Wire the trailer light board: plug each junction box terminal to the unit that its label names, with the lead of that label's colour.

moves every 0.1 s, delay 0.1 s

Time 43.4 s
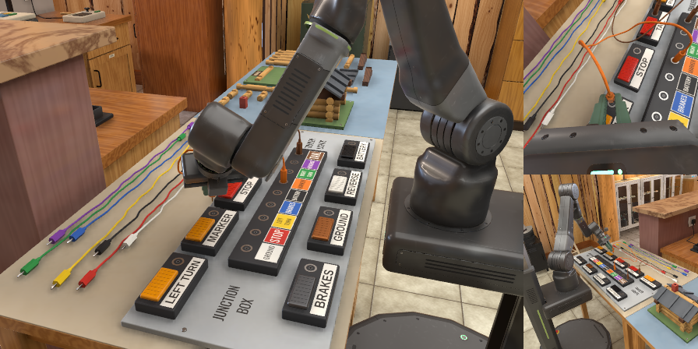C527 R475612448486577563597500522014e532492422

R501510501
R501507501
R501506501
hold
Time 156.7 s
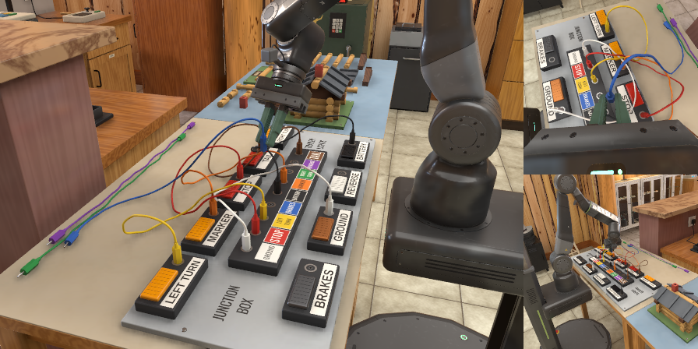C527 R502598463466578448415499553014e561474464

R506535484
R503530492
R502523496
R501515499
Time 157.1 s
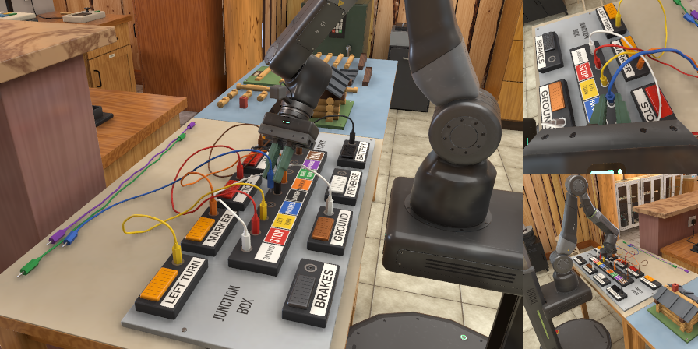C527 R504612456466577445415500553014e549480469

R501510500
R501508500
R501507500
hold
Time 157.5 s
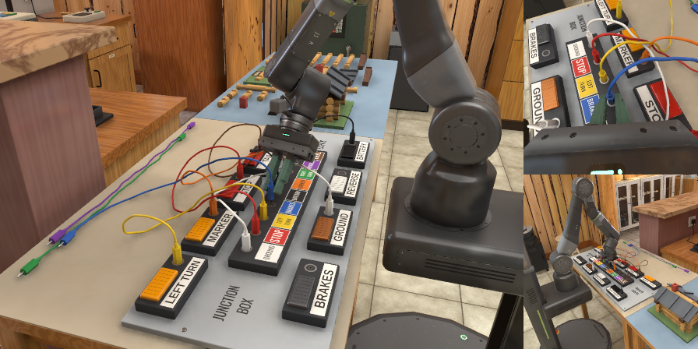C527 R504617456466577445415500553014e545482471

hold
hold
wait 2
R501501500
hold
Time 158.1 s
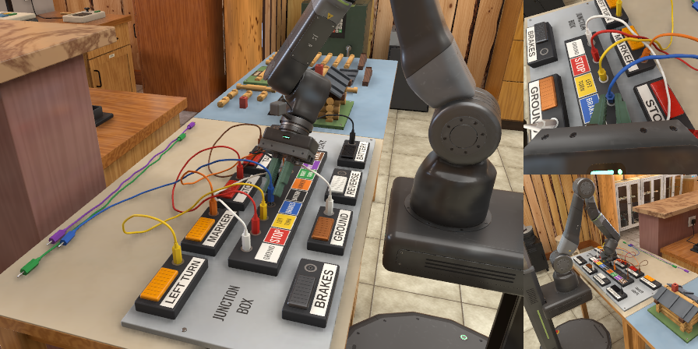C527 R504618457466577445415500553014e544482471

hold
hold
R501504500
R501508499
R501510499
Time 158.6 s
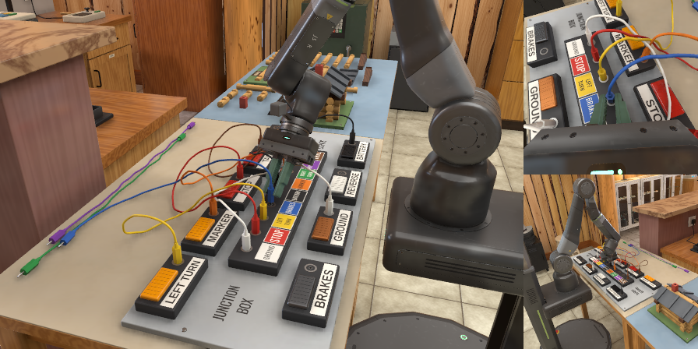C527 R504619457466576445415500553014e543483472

R501510499
R501508499
hold
R501503499
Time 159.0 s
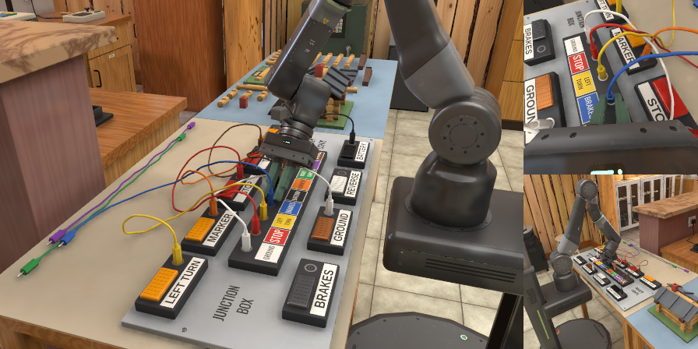C527 R504620457465576445415500553014e541484474

R501499499
hold
R501498499
hold
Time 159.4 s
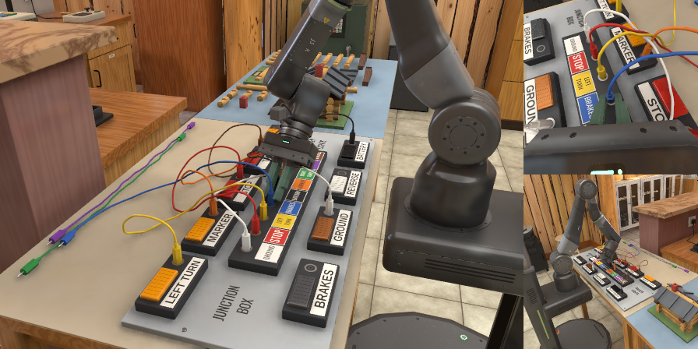C527 R504620457466577446415500553014e542484472

hold
R501498499500500500510
R501498499499500500508
hold
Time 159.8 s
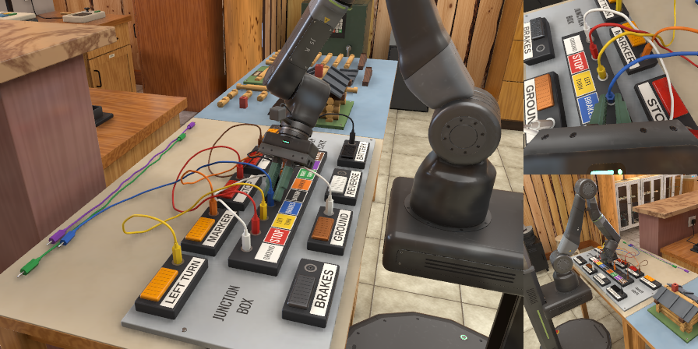C527 R504620456466577446415500553014e542484472

hold
hold
hold
R502496503
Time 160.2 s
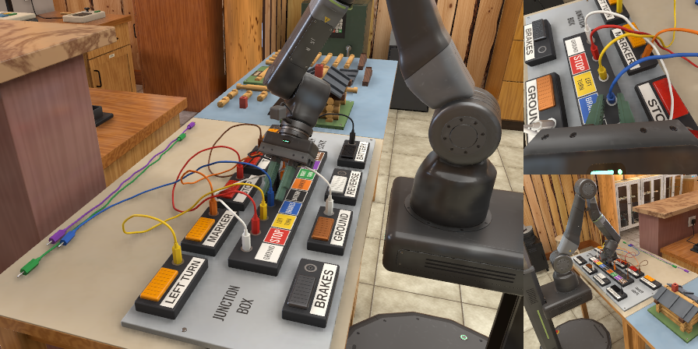C527 R504620456466577445415500553022e542484472

R505488507
R507477509
R507466509
R498460507499502499500
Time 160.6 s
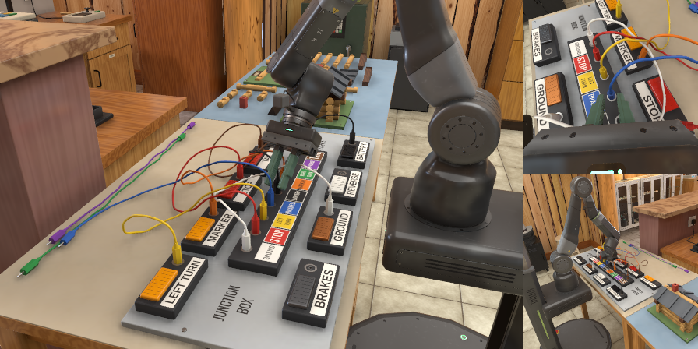C527 R506610460466577445415500553022e553478469

R484457504496507495500
R472464502493513489500
R465478500489519484500
R462489498487522482500
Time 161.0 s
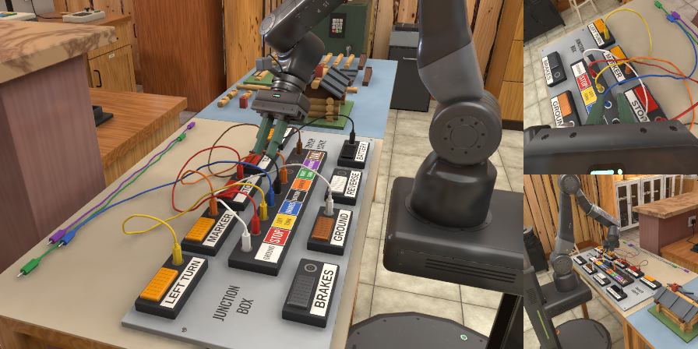C527 R496596461468576444428518567022e560474464

R463494497486523481500
R464495497486524480500
R464496498487524480500
R464497498487523480500
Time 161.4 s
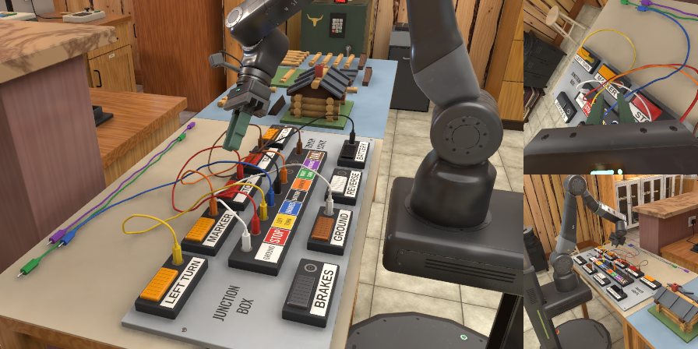C527 R481594460470574440459546579022e553477465

R465498498487523480500
R465498497488523479500
R465498497488523479500
R465499497488523479500
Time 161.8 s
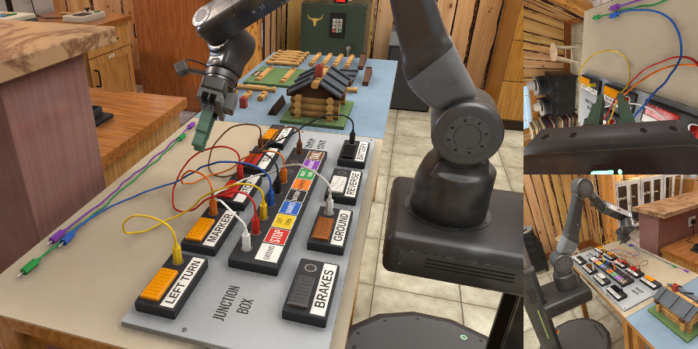C527 R463593458472572437511568573022e540484466

R465500497488522479500
R465501497488522478500
R465501497488522478500
R465502497489522478500
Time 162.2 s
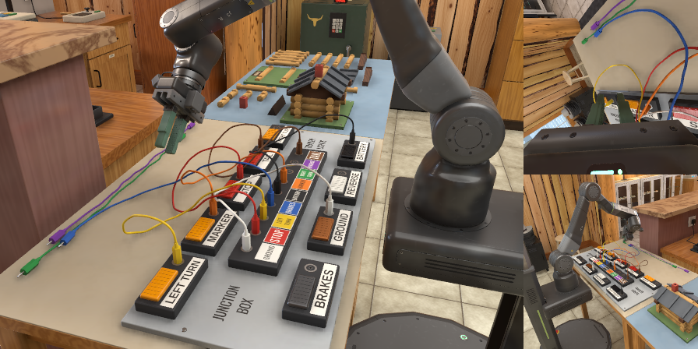C527 R448593457475570433555567550022e528491467

R465504497489522478500
R465505496489522477500
R465507496489521477500
R467509495489521477500
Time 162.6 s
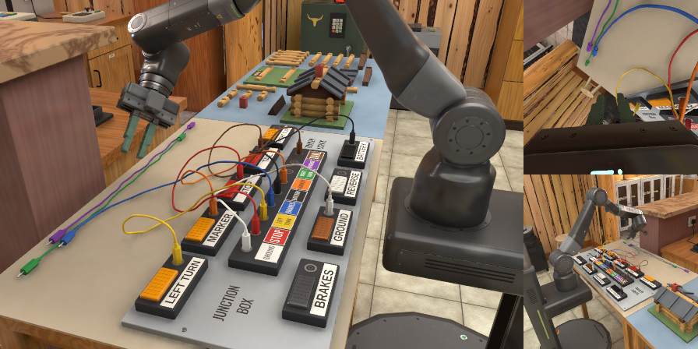C527 R434595455477568430584550522022e520498468

R468512495490521476500
R468516495490521476500
R467522494490520477500
R470528493492516481500
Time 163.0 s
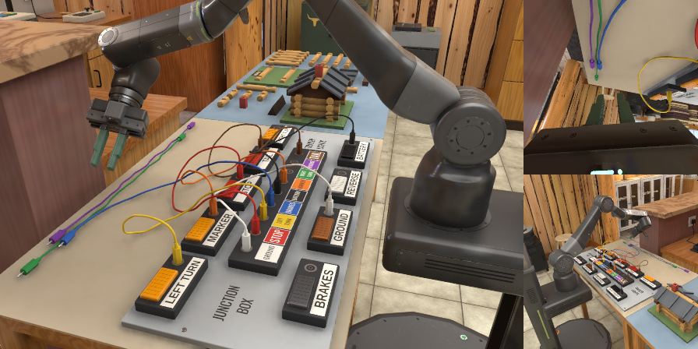C527 R417603453480565427598513484022e505516469

R477533492495510488500
R485532492498505495500
R492526494
R498517497500501500500
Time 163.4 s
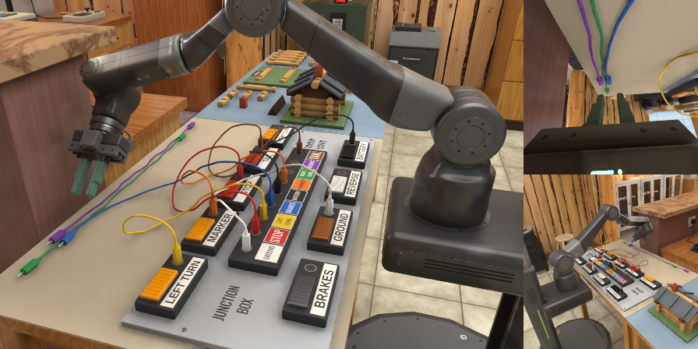C527 R410617449481564426597500475022e497529468

R500507499
hold
R501499500
hold
R499502493500498500500
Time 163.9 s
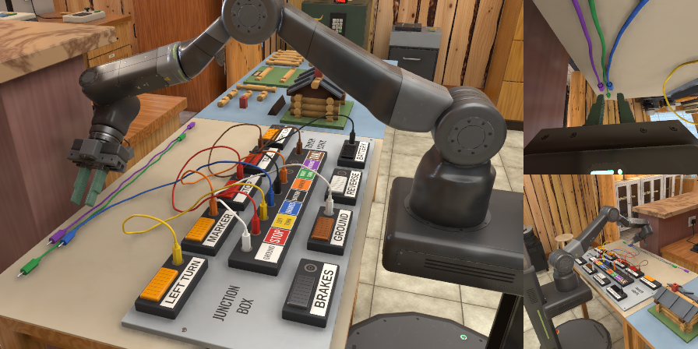C527 R409619449480564426597500474022e496530468

R496506481500496500500
R493511472500494500500
R492513471500495501500
R495515477500497501500
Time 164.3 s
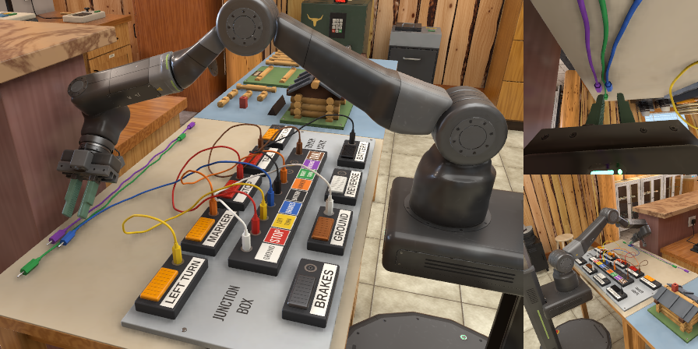C527 R407624439486564425598500481022e493536463

R498513486
R502509493
R509505496
R511507496
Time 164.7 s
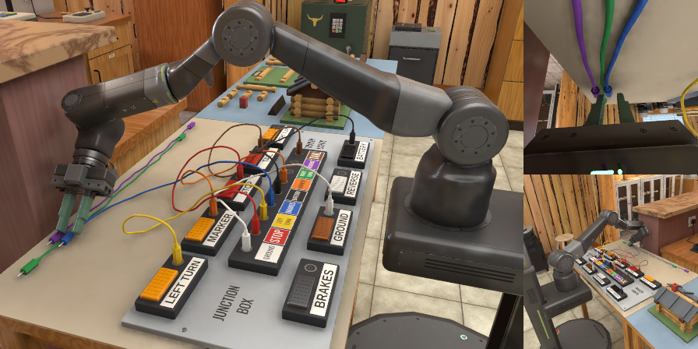C527 R407627435485564425598501482022e492537461

R507509498500499499500
R503507499
hold
R501502500500500499479
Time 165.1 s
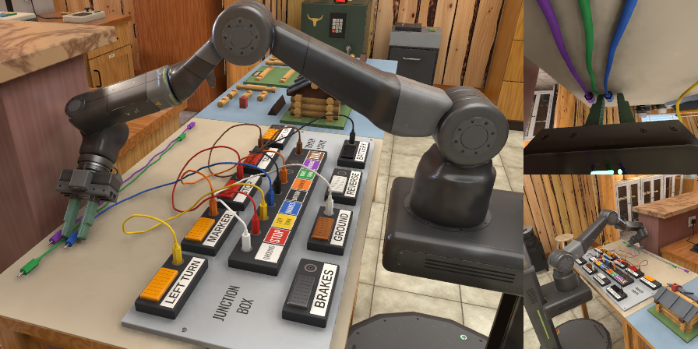C527 R409629434486564424599501483022e492537461

hold
hold
hold
hold
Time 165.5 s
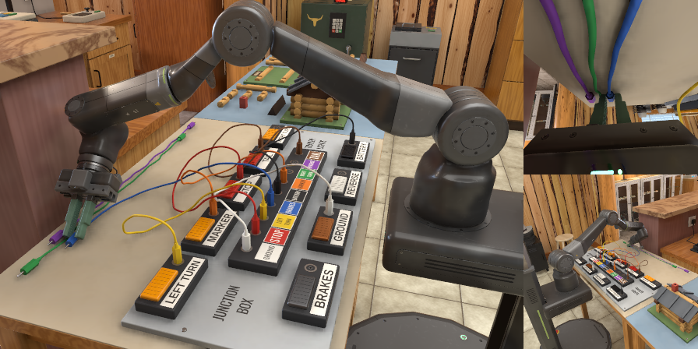C527 R408629435486564424599501483014e492538461

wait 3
R503493501
R505482502501500499500
R508468502503500501500
R513460501505500501500
R521456499510499502500
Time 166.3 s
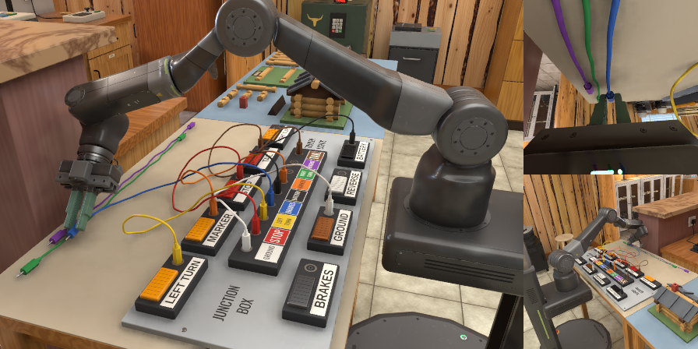C527 R411620435486566426598502483014e497527460

R529455496514499503500
R536457491518498504500
R541462488521498503500
R545468485522498503500
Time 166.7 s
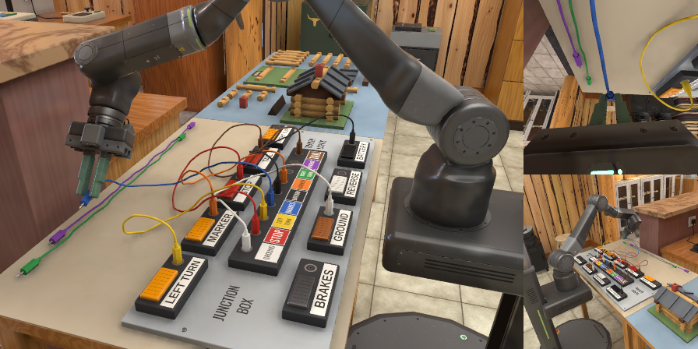C527 R422603433484578439598509485014e509507453

R548473484522497503500
R550479484523497502500
R552483484523497501500
R554486484523496501500
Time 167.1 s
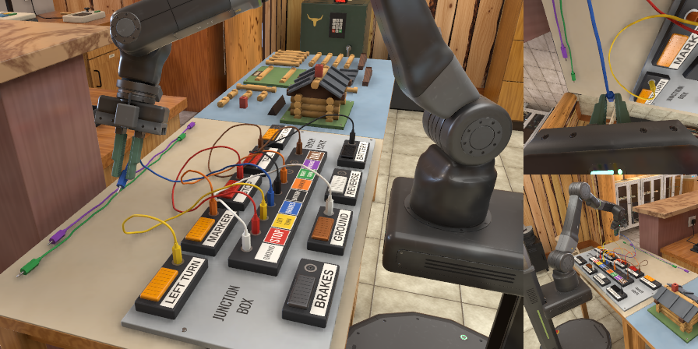C527 R445591426481594471598518494014e538484439

R555489484523496501500
R555492484523497500500
R555494484523497499500
R555496483523496498500
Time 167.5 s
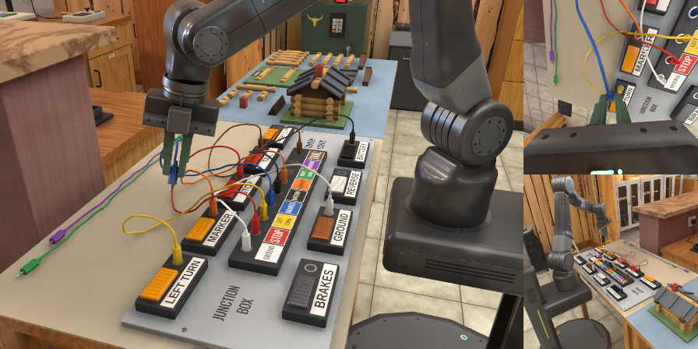C527 R469587419480598504598519506014e556476432

R555499483523496497500
R555502484523497497500
R555506484522497497500
R553513484522497496500
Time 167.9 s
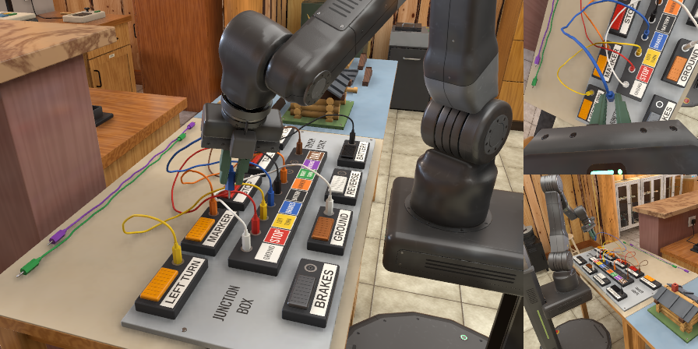C527 R493587412482591536598513518014e566475425

R551520485521498495500
R545529487517499495500
R538536490511500496500
R527540495506500498500
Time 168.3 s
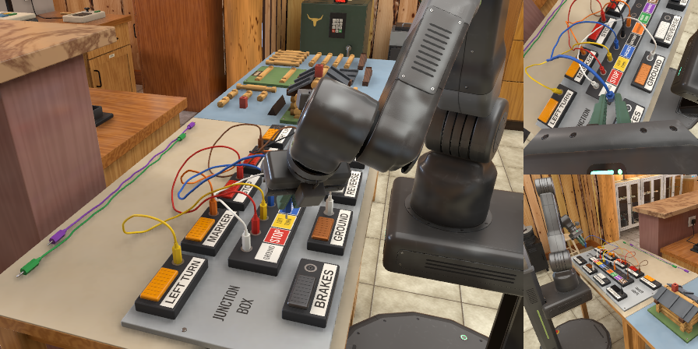C527 R514597406484578560597502523014e565481408

R517538498
R508531499
R503524500499501499500
R501516501
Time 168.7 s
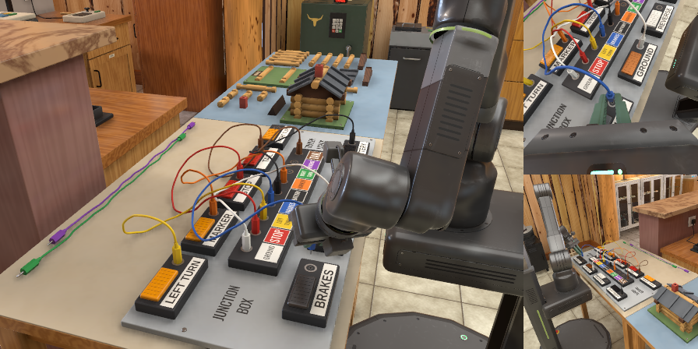C527 R520612405485576563597500523014e562488397

R501511501
R501508500
R500507500
hold
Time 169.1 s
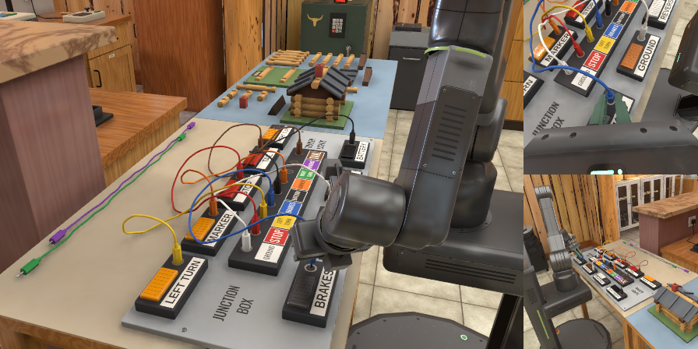C527 R520616405486577563597500523014e560490394

hold
hold
R501505501
R501509500
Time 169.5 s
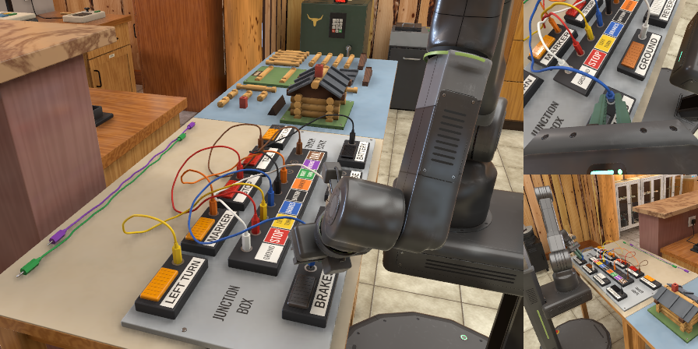C527 R520618405485576563597500523014e560491393

R501511500
R501511501
R501511501
R501508501
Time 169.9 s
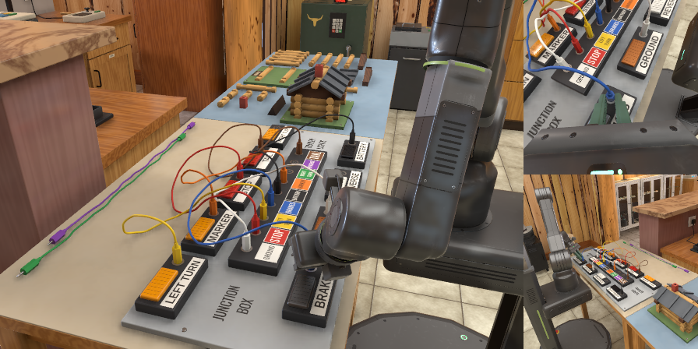C527 R520620405485575564597500523014e559493391

R501502501
R501499500
R501498500
hold
